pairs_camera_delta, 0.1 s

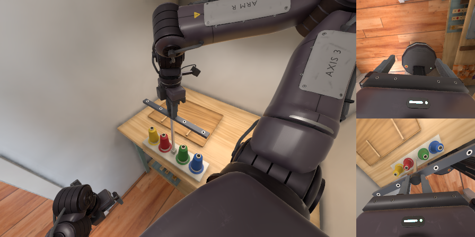R -24 -26 491, 0 71 71, 49 62 -61, 27. L -276 363 490, 0 71 71, 73 -48 48, 110. Base. Head -43 45. Camera 1465, 0 -70 -71

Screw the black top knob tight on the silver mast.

R: position x=+0 y=+1 z=+0 rotation rx=-0.4 ry=+18.2 rz=+17.9 grip=-10 | L: position x=+0 y=+0 z=+0 rotation rx=+0.0 ry=+0.0 rz=+0.0 | base forward=+0 left=+0 turn_left=+0.0 | head pan=+0.1 tilt=-0.1
